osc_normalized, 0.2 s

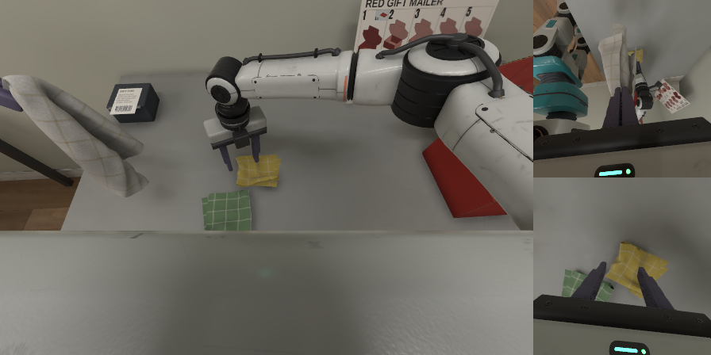R 457 67 58, 0 0 -100, 38 -93 0, 66. L 359 330 370, 4 -71 -71, 100 6 0, 2. Base. Head 0 62. Camera 134 0 567, 47 0 -88, 0 -100 0

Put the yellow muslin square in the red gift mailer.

[-0.013, -0.006, -0.054, -0.001, 0.001, -0.195, -0.03, 0.000, 0.000, 0.000, 0.000, 0.000, 0.000, 1.00, 0.000, 0.000, 0.000, 0.000, 0.000]
